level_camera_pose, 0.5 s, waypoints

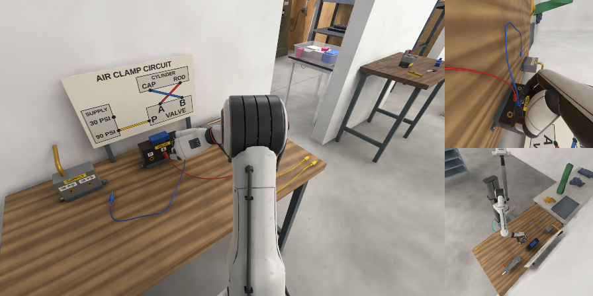R -184 600 724, -46 59 66, -82 0 -57, 1, tips 24 50 155, 26 80 156, 9 64 89, -14 61 80, -31 59 72. Base. Camera 1558, 0 63 78, 100 0 0
R454650431454559566418500443001t500500500i500500500m500500500r500500500l500500500 B500500500

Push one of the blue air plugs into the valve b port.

R452650435453558566418500442000t501504498i500498499m500500501r499500501l501500501
